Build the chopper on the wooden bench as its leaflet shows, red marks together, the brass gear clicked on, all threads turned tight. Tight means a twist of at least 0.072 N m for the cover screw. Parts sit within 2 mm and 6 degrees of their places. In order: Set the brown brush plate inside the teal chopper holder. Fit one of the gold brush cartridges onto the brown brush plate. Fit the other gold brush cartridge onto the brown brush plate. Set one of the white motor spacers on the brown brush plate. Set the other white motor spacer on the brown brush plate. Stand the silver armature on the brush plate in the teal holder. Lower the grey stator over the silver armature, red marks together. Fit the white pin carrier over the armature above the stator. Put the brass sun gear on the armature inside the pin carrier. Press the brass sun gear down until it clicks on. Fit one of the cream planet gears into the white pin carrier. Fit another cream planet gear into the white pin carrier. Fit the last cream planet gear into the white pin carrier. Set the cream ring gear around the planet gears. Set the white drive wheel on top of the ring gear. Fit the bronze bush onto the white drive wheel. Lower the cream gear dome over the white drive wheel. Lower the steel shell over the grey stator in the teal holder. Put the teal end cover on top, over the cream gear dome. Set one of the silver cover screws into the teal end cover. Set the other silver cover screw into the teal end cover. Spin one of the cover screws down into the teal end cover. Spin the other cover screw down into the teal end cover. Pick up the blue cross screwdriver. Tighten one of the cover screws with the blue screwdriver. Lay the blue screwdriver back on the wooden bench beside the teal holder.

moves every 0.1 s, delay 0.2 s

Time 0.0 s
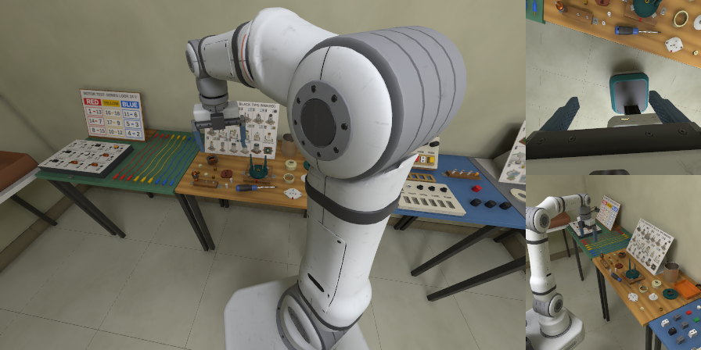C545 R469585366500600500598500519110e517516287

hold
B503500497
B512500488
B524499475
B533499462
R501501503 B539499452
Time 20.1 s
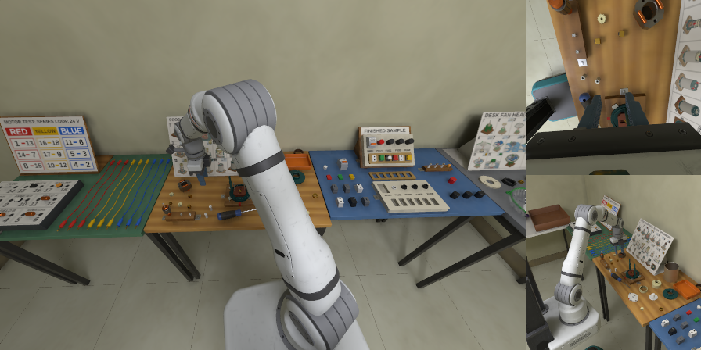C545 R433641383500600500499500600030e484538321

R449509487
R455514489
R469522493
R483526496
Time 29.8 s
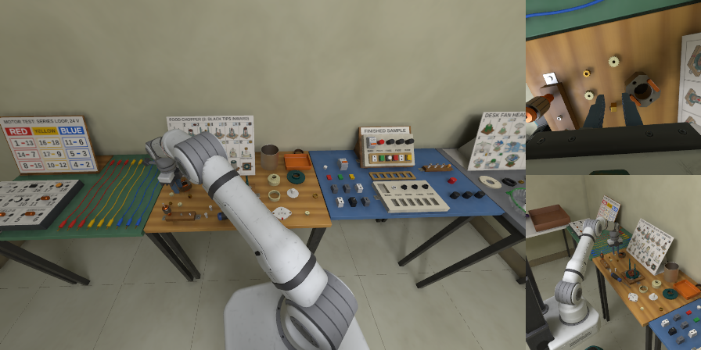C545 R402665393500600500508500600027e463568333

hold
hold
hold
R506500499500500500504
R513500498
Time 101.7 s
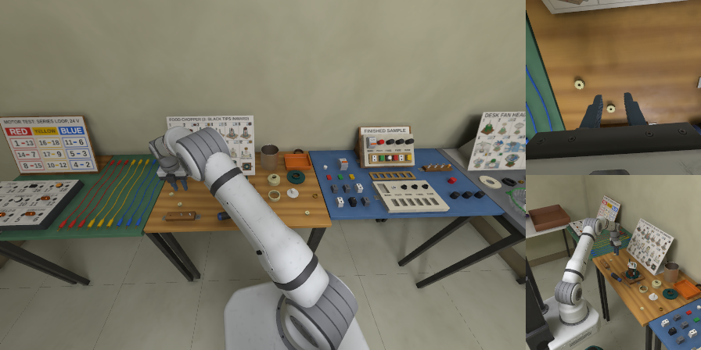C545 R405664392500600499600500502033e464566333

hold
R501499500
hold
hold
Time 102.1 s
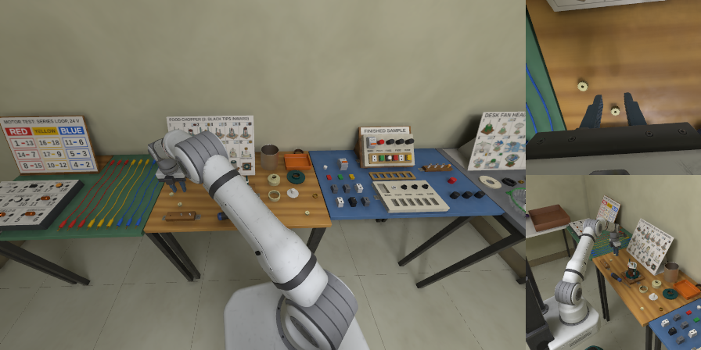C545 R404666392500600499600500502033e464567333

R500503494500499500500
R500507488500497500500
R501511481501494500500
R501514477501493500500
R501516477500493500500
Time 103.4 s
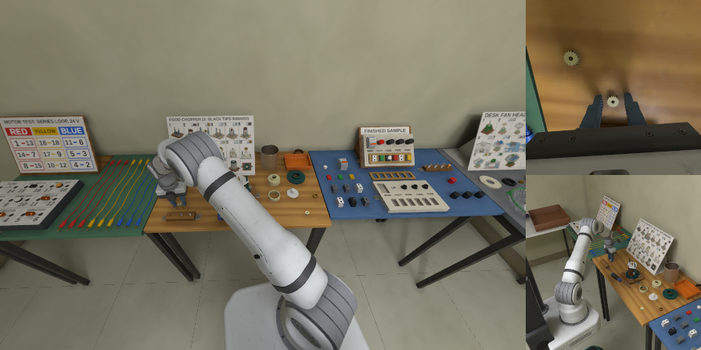C545 R404676380500600500599500514033e461564329

hold
hold
hold
hold
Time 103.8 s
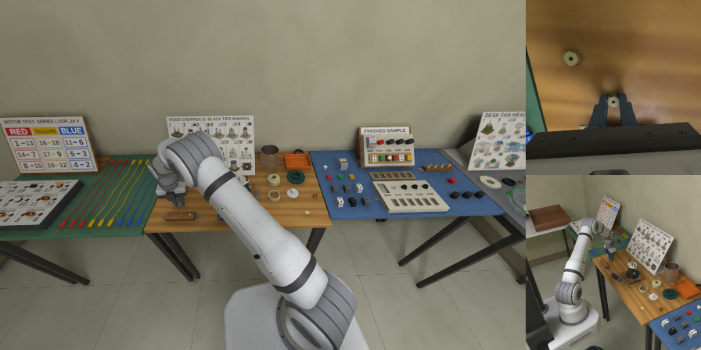C545 R404676380500600500599500514017e461564329

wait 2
R502492500
R506483501
R517474504500501500500
R528470507
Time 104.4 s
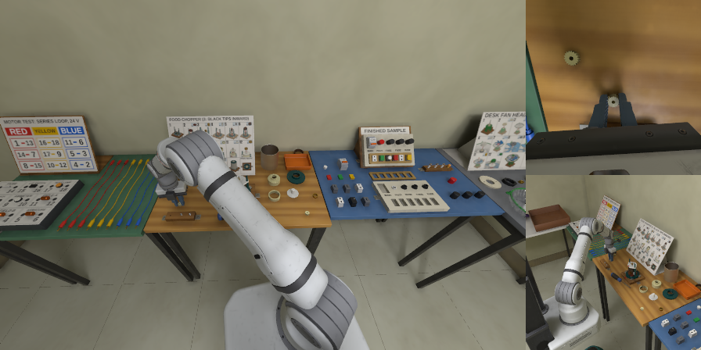C545 R405673380500600500599500514016e463562328

R537470509500502500500
R541471510500502500500
R542472510500502499500
R543473511500503499500
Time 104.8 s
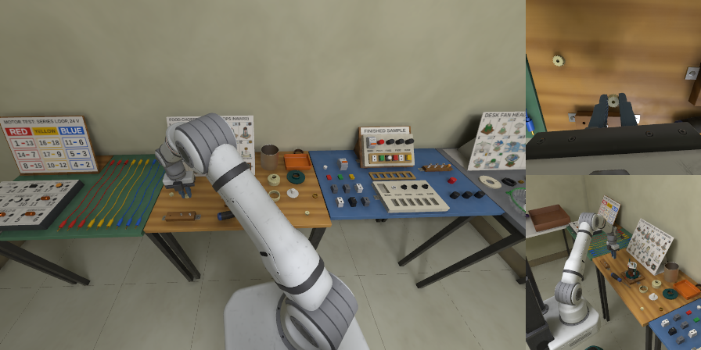C545 R419661384499600501599501512016e473550327

R543473511
R543472511499502500500
R542472510499502500500
R540474509500503499500
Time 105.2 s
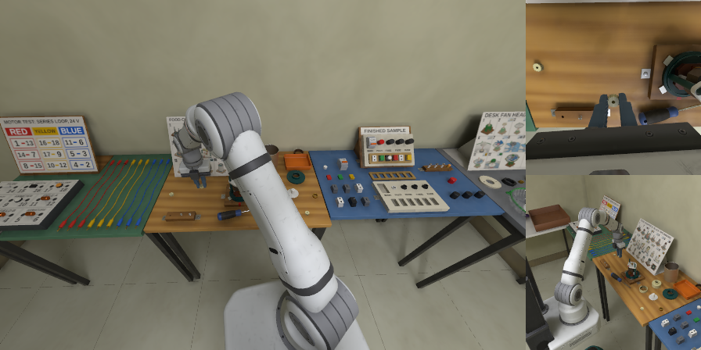C545 R437649388499600500600501509016e485541325

R535478508
R529482508
R526488507500501500500
R526493506500502500500
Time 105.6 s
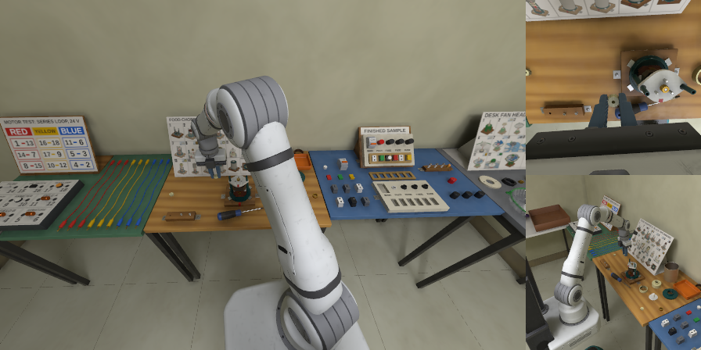C545 R452640392500600500600500506016e495534323

R532496508500502500500
R538498510500502500500
R534506508500502500500
R523514505
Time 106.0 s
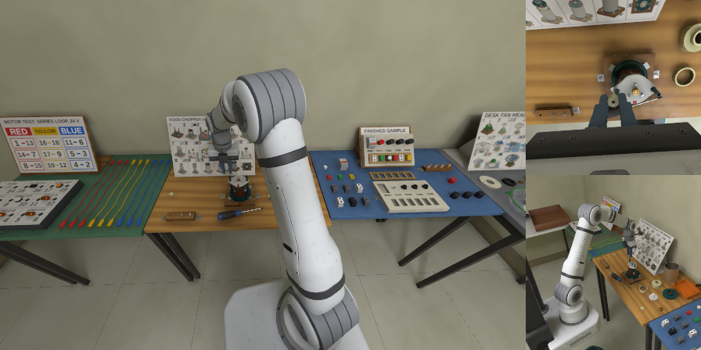C545 R466638395499600500600501503016e502532322

R511517503500501499500
R504514502
R501508500
R500503499
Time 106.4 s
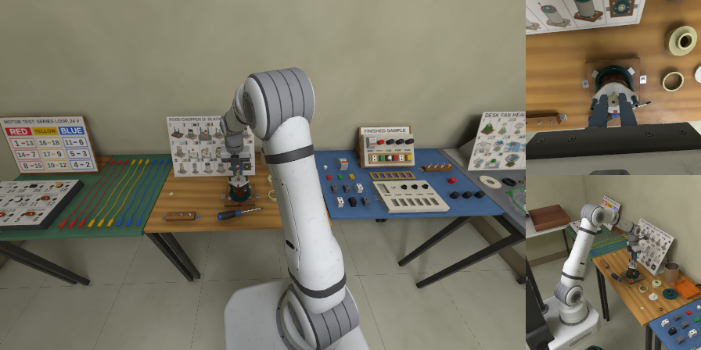C545 R472644396500600500600500502016e503533325

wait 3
R500500500
R499501500
R499502500
R500502500
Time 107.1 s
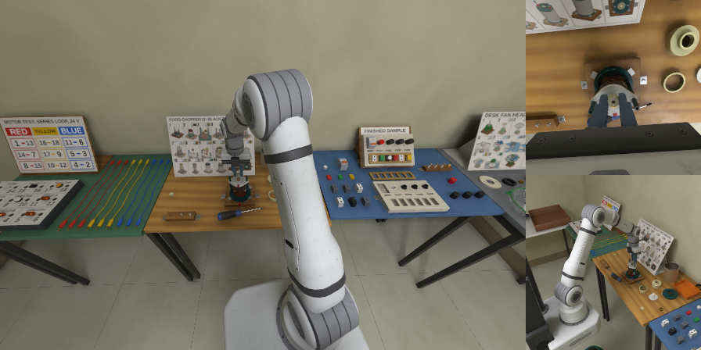C545 R472645396500600500600500502016e503533325

R500502500
R500502500
R500503500
R500503499
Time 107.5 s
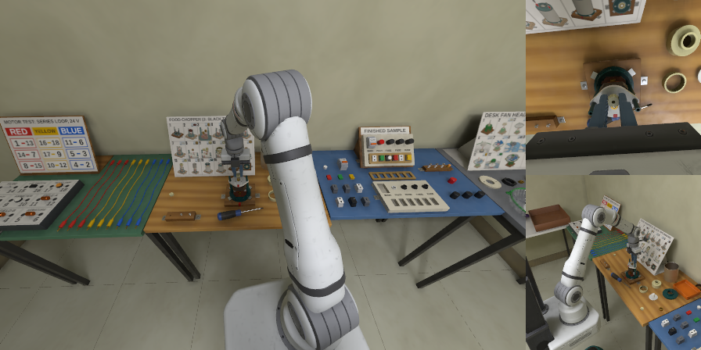C545 R472646396500600500600500502016e503534326

R500504499
R500505500
R500505500
R500504500
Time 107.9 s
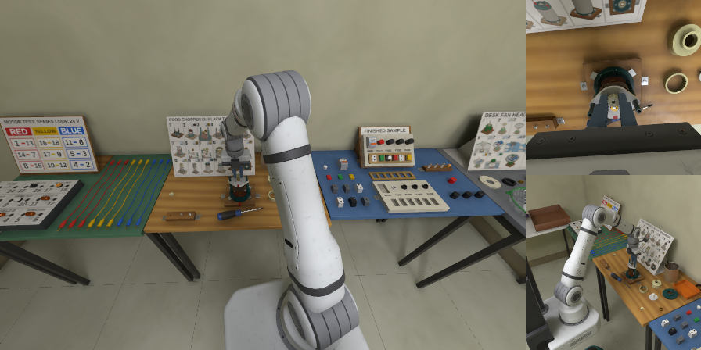C545 R472647396500600500600500502016e502534327

hold
hold
R500500500
hold
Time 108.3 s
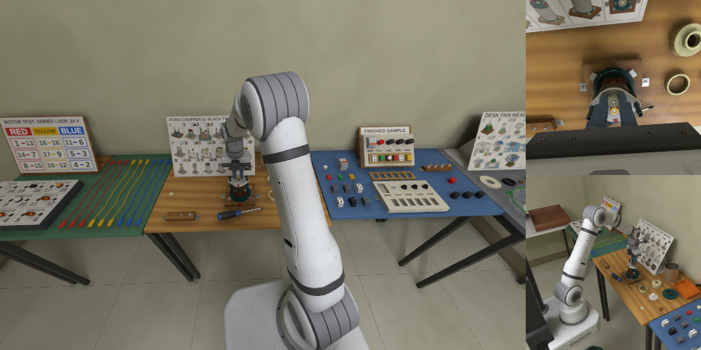C545 R472649396500600500600500502016e502535327

hold
R500500500500500500510
R500500500500500500506
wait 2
R500495500
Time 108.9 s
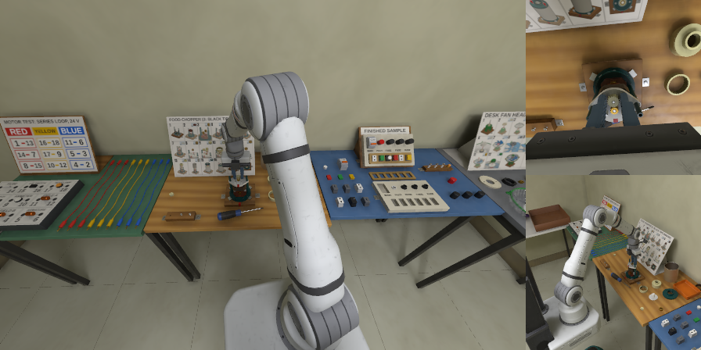C545 R472649396500600500600500502023e502535327

R500486500
R504478498500502500500
R512475496500504500500
R523479493500508500500
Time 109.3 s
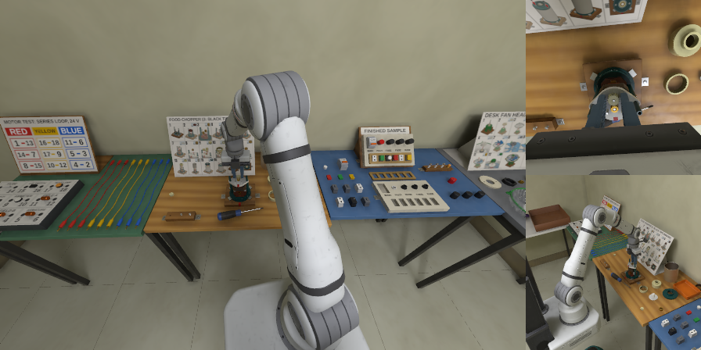C545 R472645396500600500600500502022e503533325

R537489491500513500500
R546500488499517500511
R550507487499518500500
R549511487500517500500
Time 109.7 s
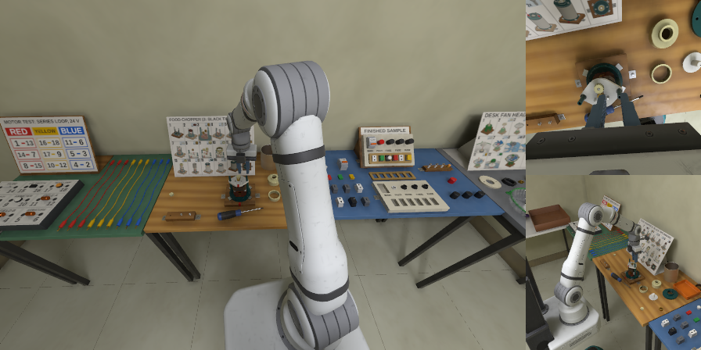C545 R484638393500600500599500487022e511528319

R549514487500517500500
R548516487500517500500
R548518487500517499500
R547518487500517499500
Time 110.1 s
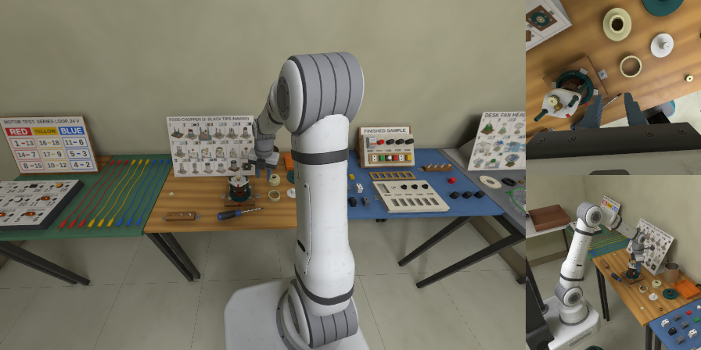C545 R504643387499600500593501462033e519525316

R547518487500517499500
R547518488500516500500
R548518487500516500500
R548518487500517499500
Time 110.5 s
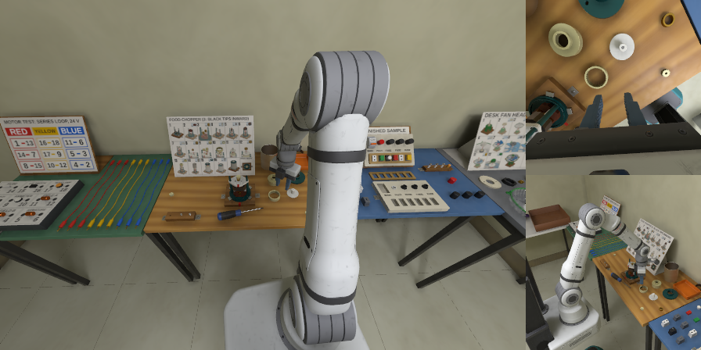C545 R524651382499600500580501440033e527525317

R547518487500517499500
R544518488500516499500
R541516490500514500500
R532515492500511500500
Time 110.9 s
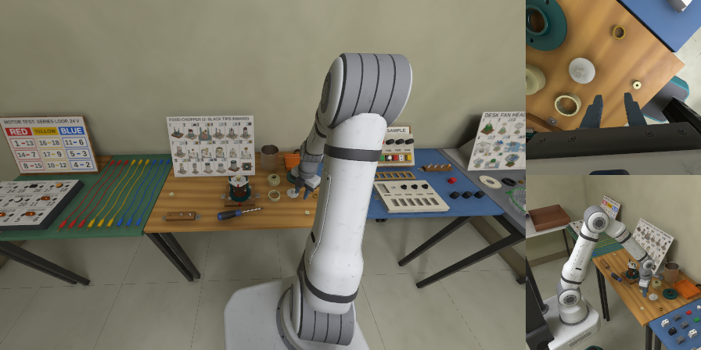C545 R544659376499600501563501423033e536527320

R521513494500507499500
R510509497500504499500
R504504499
hold
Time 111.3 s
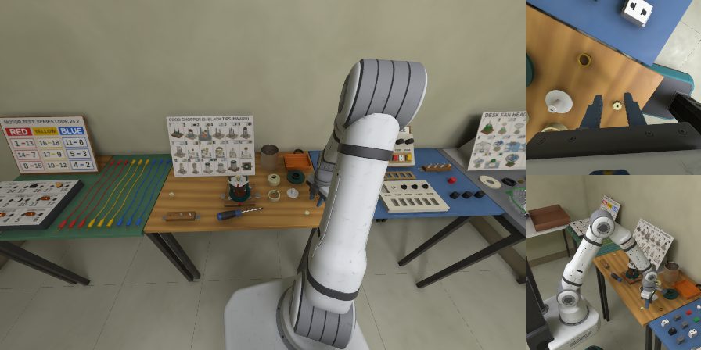C545 R556665373499600501552501415033e541529322

hold
hold
R496503497499499500500
R491507494499498500500
R485511491500496499500
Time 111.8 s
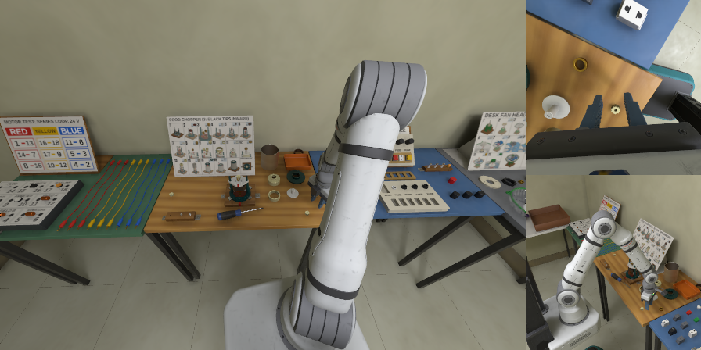C545 R557666373500600501551501414033e542530323

R482514489500495499500
R483516489500495500500
R487516491500496501500
R493513495
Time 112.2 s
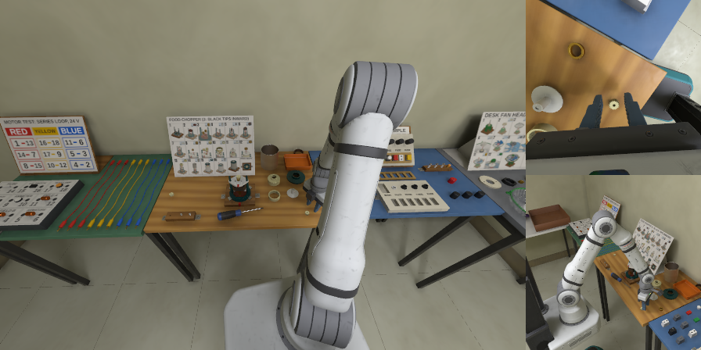C545 R550671369500600500556499417033e539531325

R497509498
R499505500
hold
R500500500
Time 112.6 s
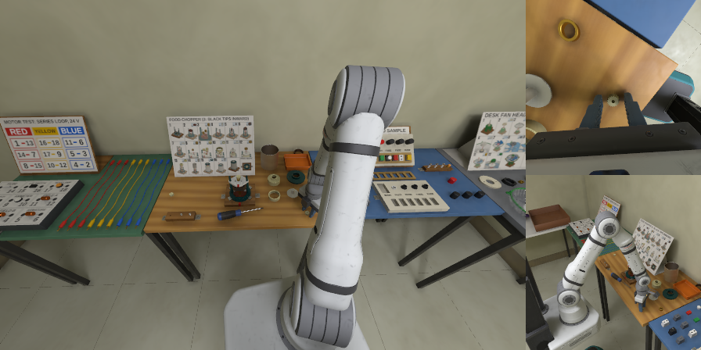C545 R547676367500600500558500419033e539533328

R500500500500500500467
hold
hold
hold
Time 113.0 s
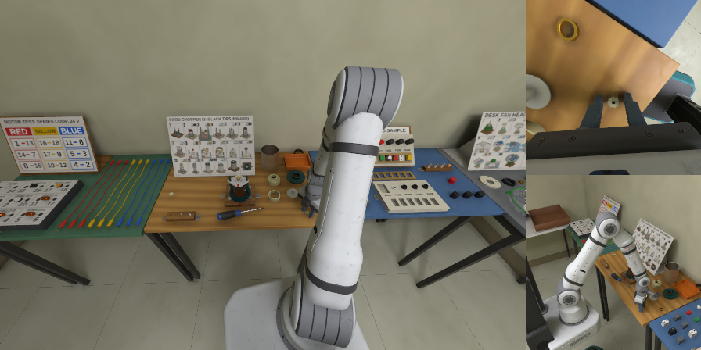C545 R547676367500600500558500419024e539533328

hold
hold
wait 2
R498491501
R494483502
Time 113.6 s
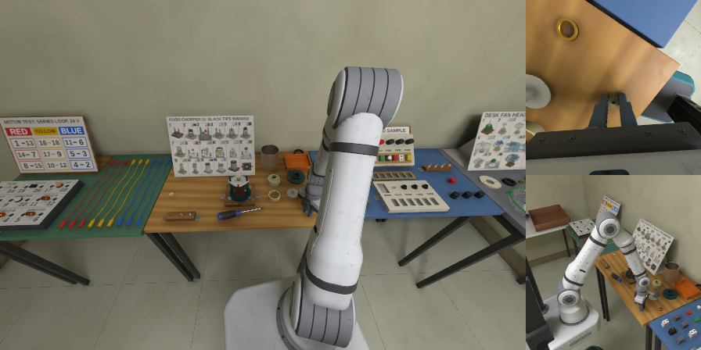C545 R547676367500600500558500419017e539533328

R482476505
R470473508500501500500
R460472511
R456474512500501500500
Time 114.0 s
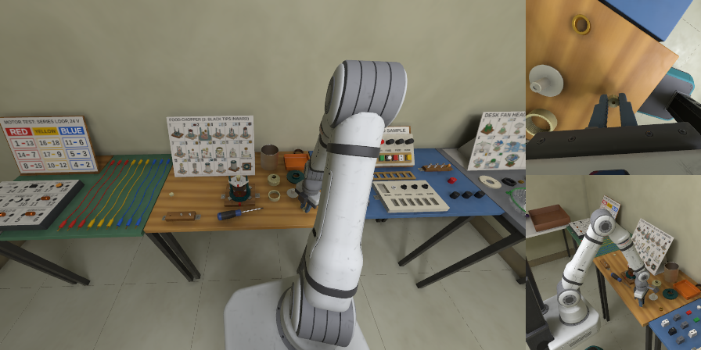C545 R540667369500600500558500418017e533528322

R455475513500501500500
R455475513500502501500
R456475513
R456475513500501501500
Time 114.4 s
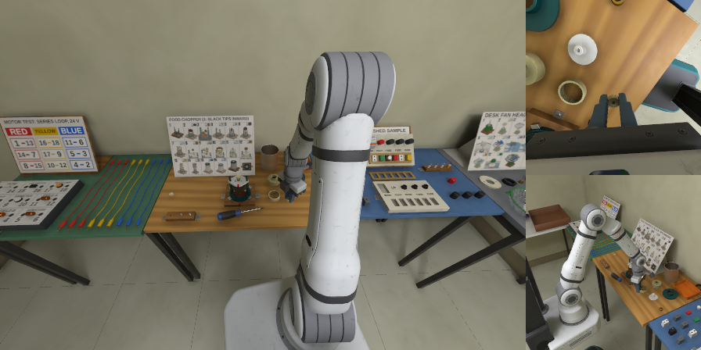C545 R522656375501600500556500417017e524525316

R455476513500501500500
R455476513500502500500
R456476513
R457478513500501501500
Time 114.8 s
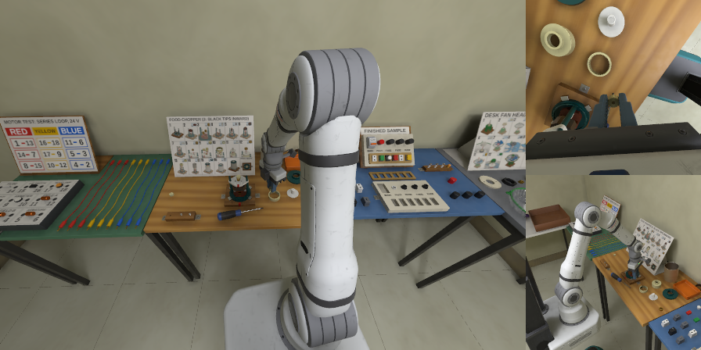C545 R503646381501600500555500416017e517524313

R459483512500501501500
R460489511
R459494512500501500500
R457498513500502500500
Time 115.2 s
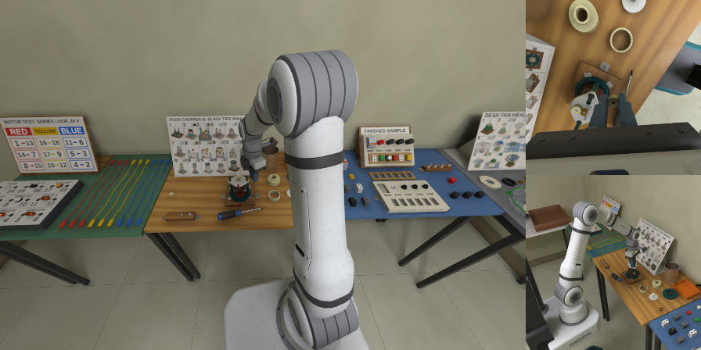C545 R485638386500600500553500415017e511525314

R464507511
R474514507
R487516503
R495514501
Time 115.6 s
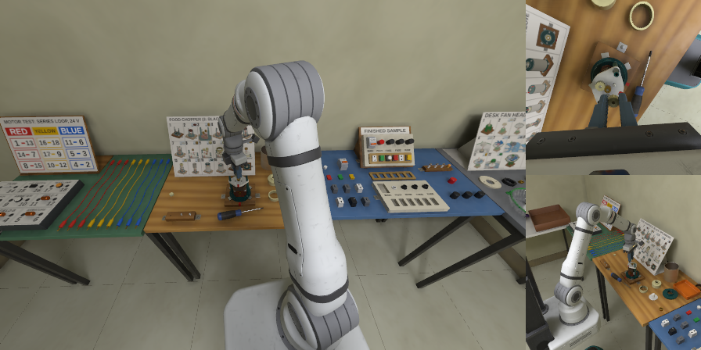C545 R470641390501600500552499414017e503530320

R500508500
hold
hold
hold
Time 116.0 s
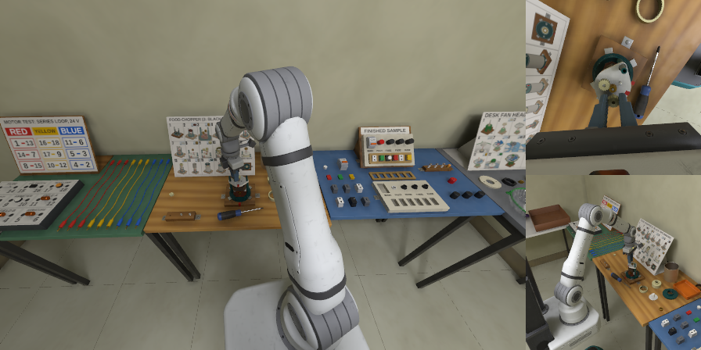C545 R469644391500600500552500415017e502532322

R500500500
R500501500500501500500
hold
R501501500
R501502500
R500503500
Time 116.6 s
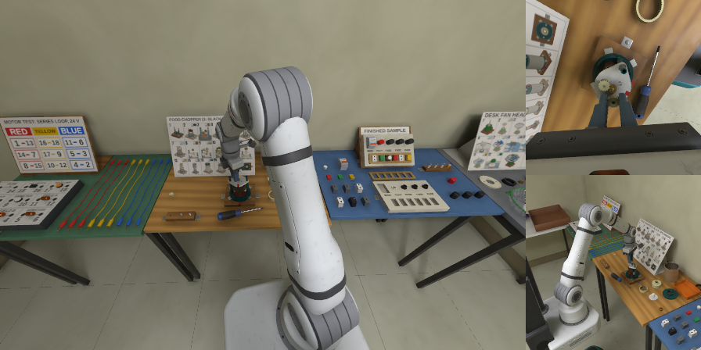C545 R469645391500600500551500414017e502532322

R500503500
R500503500
R500503500
R500504500
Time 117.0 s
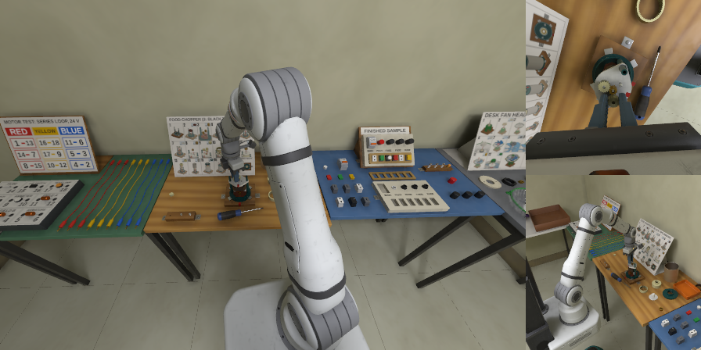C545 R469646391500600500551500414017e502532323

R500506500
R500505500
R500503500
R500502500
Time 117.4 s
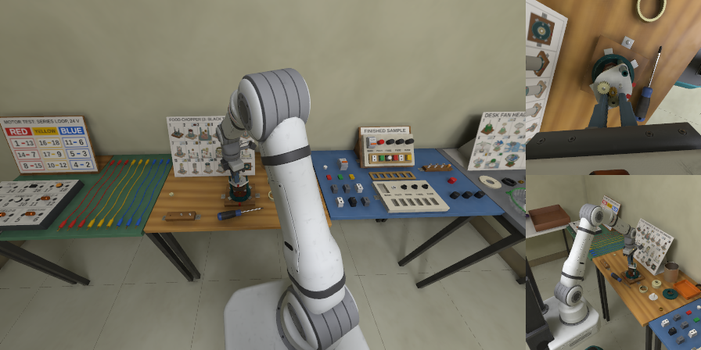C545 R469648391500600500551500414017e501533324

hold
hold
R500500500500500501510
R500500500500500501506
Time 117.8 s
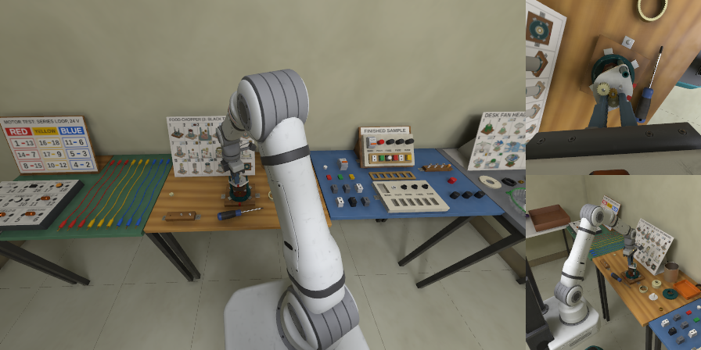C545 R469648391500600500551500414017e501533324

hold
hold
hold
hold
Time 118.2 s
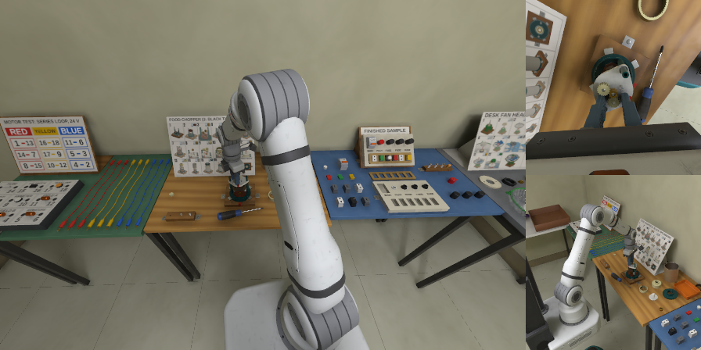C545 R469649391499600500551500414023e501533324

R500499499
R500492499
R500483500501500500500
R495476500501502500500
R488475500500505500500
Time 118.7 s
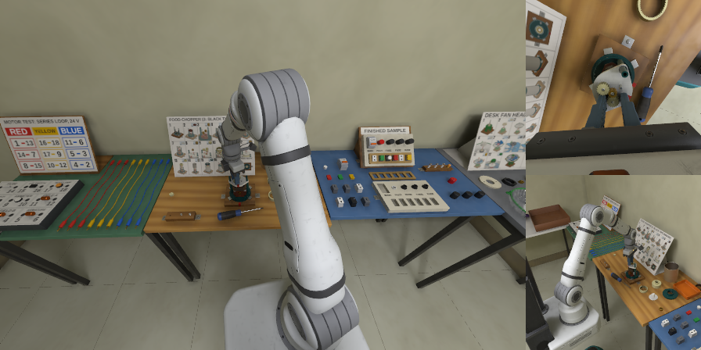C545 R469646391499600500551500414023e502532322

R474484501500509500500
R462496501500513500511
R454507500500516500500
R453513500500517500500
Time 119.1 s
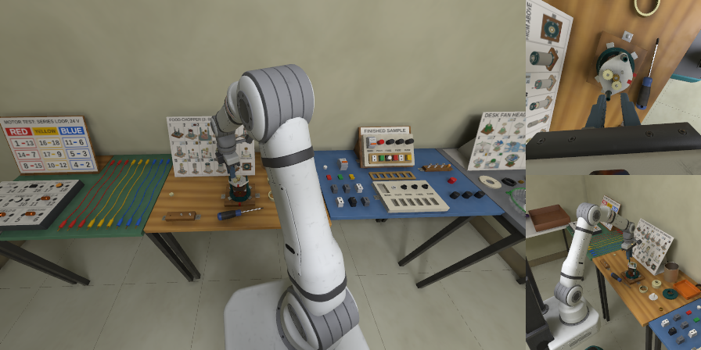C545 R461638391499600501543501410023e498532321

R454517500500517500500
R454520501500516501500
R454521501500516501500
R455520501500516501500
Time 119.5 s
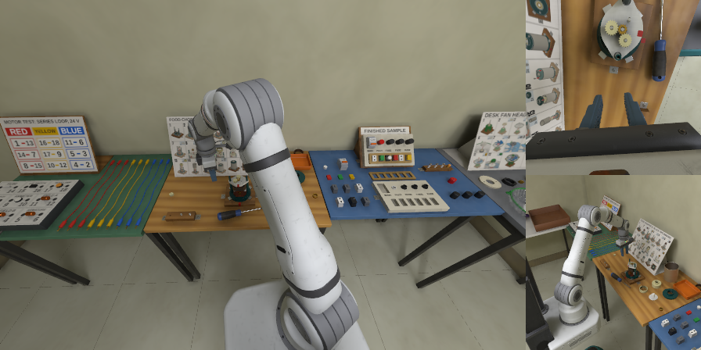C545 R442644391500600501519501402034e487540326

R455520500500516500500
R455520500500516500500
R455521500500516501500
R455520501501516501500
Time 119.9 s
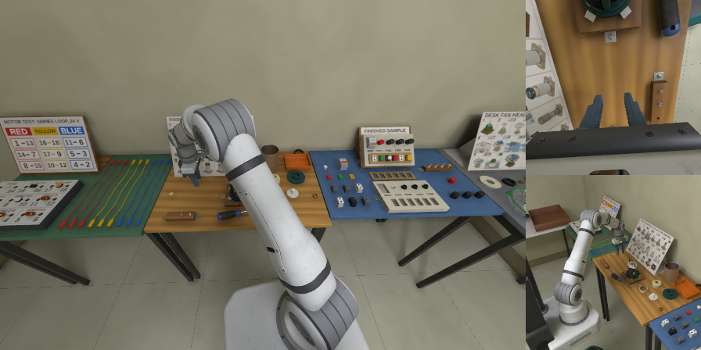C545 R423653392500600500496500400034e475552330

R460519501501515501500
R466518500500512500500
R477515500500508500500
R486511500500505501500
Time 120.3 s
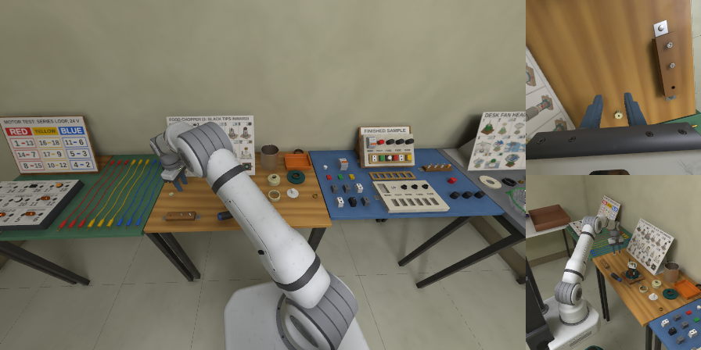C545 R405661393500600501473501404034e464565332

R494506500
hold
R500500500
hold
